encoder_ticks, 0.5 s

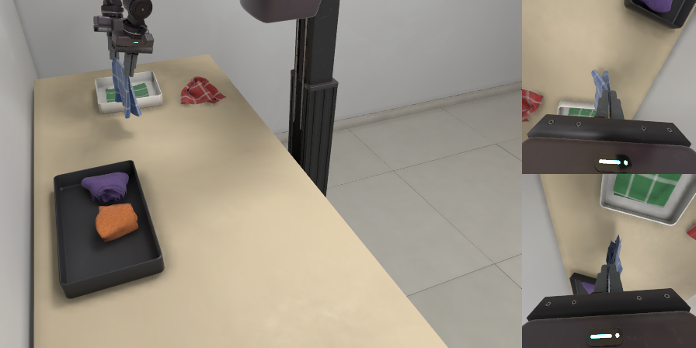R joints 87 47 -94 95 -64 2 32, 551 -156 236, 17 30 -94, -94 -23 -25, 3. L joints 100 13 -110 92 -64 -5 89, 527 -7 236, 27 -8 -96, 95 18 25, 2. Torso joints 847. Base. Camera 634 1334 803, -30 -74 -60, -93 37 0
3037,2587,982,3125,1314,2066,2407,3,3191,2201,797,3095,1315,1992,3057,2,847,0,0,2048

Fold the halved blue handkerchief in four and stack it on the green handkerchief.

3033,2603,985,3136,1323,2052,2420,3,3191,2183,794,3074,1318,1992,3036,3,847,0,0,2048
